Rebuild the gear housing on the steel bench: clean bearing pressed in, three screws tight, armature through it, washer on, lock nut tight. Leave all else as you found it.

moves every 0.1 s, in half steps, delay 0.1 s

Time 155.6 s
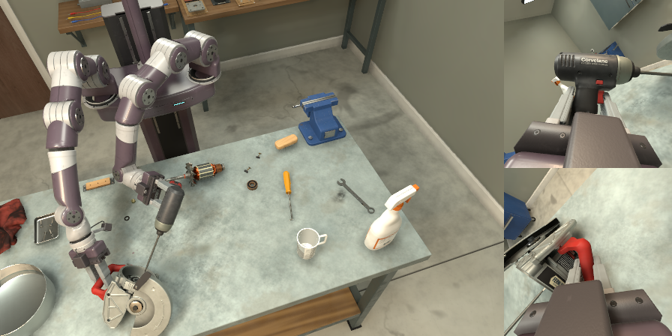C552 R378763356527581447406535506022e360675443 L432733406580492441467576444051e405680474

L509480516
L516472521498500502500
L522468522499502504500
L530466516503504507500
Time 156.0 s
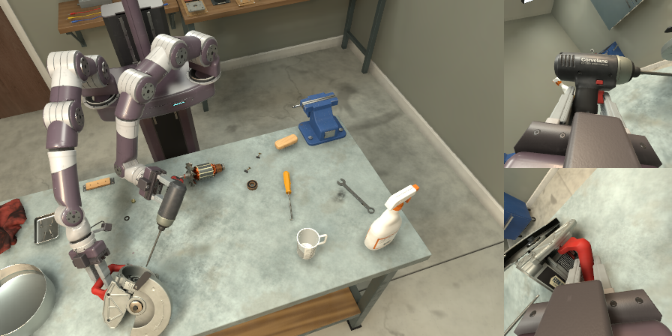C552 R378763356527581447406535506022e360675443 L434729409580493440465576445051e405675475

L536466504506508511500
L541474489509510518500
L543482475510512522500
L543486467512514524500
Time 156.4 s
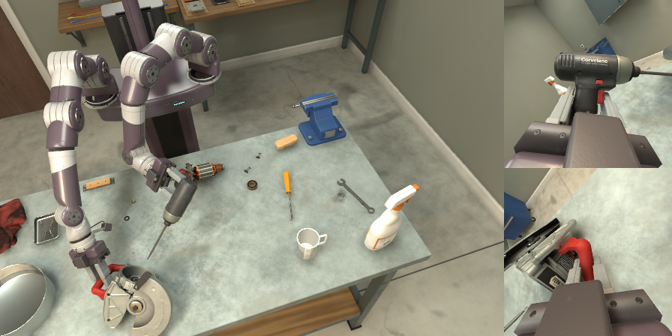C552 R378763356527581447406535506022e360675443 L443724406574510433450575456051e414658476

L543488465511516526500
L541494465511516526500
L541498465513516527500
L541504465513514527500
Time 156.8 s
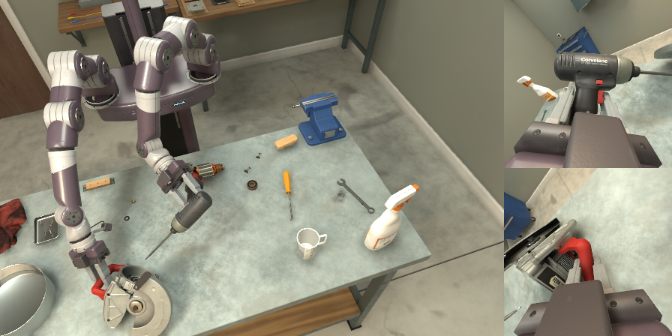C552 R378763356527581447406535506022e360675443 L451724398562530428433568470051e424650477

L541510465511514526500
L541516465511516526500
L541520467513514527500
L539526466513514527500
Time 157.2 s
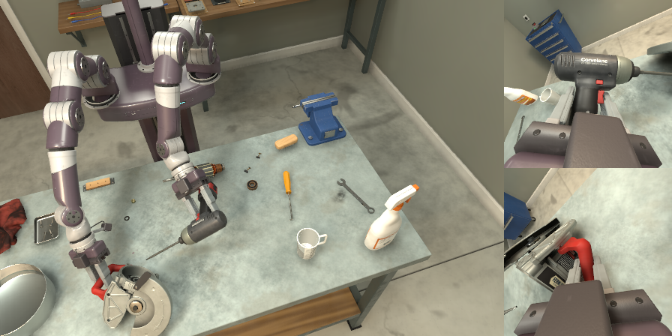C552 R378763356527581447406535506022e360675443 L460729390545551427417555487051e436645476

L539532466513514527500
L541538467513514527500
L538540468512512524500
L530530479509510518500
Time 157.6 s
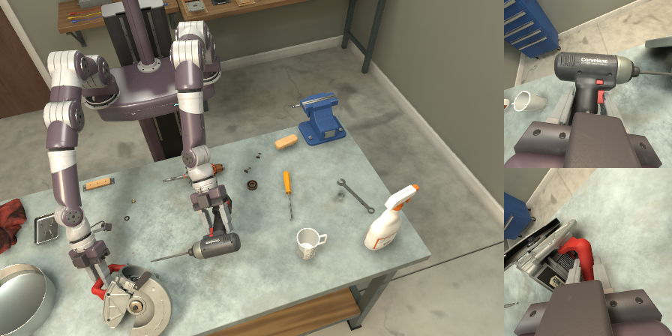C552 R378763356527581447407535506022e359675443 L469741380523569432407535505051e451651470

L521518485506506513500
L517514487504504511500
L511514484502506513500
L515516482502506513500
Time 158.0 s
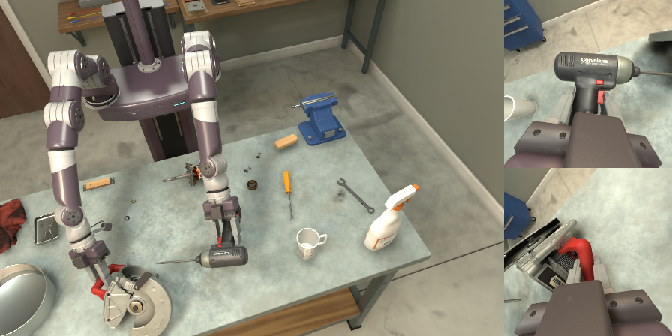C552 R378763356527581447407535506022e359675443 L473746378514575435404527510051e456655468

L524530482508506514500
L530546479511508518500
L528554481511508516500
L519548483504506511500
